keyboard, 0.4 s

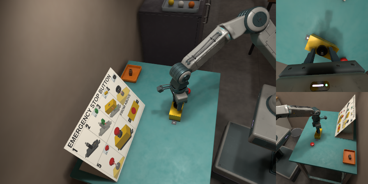R 107 821 585, -1 100 1, -24 -1 97, 48. Base. Camera 893, -9 77 64, 99 11 0

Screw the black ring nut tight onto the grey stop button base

> x21
